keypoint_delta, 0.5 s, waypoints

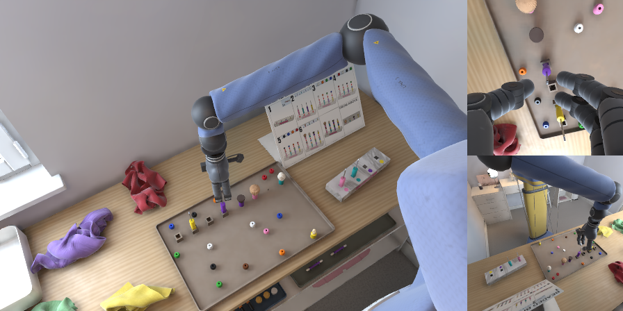R -109 1090 710, 0 100 0, 19 -1 -98, 28, tips 0 -26 177, 15 24 178, -15 25 178. Base. Camera 1258, -5 79 61, 100 6 0

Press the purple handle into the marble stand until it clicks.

R499522499500501497498501506t500503500i500498500m500497500 B500500500
